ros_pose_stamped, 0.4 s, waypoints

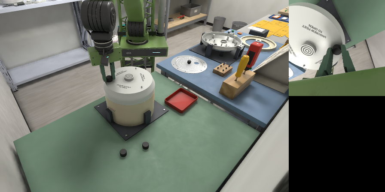R 775 -125 181, 0 0 -100, 37 -93 0, 25. Base. Camera 1347 -14 585, -75 4 -66, 5 100 0
pose: {position: {x: 0.7754, y: -0.1246, z: 0.1806}, orientation: {x: 0.982, y: 0.189, z: 0.000, w: 0.001}}
gripper: {position: 0.0245}
base: {forward: 0.0000, left: 0.0000, turn_left: 0.000}

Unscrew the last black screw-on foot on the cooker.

pose: {position: {x: 0.7754, y: -0.1246, z: 0.1807}, orientation: {x: 0.865, y: 0.501, z: 0.000, w: 0.001}}
gripper: {position: 0.0149}
base: {forward: 0.0001, left: -0.0001, turn_left: 0.000}
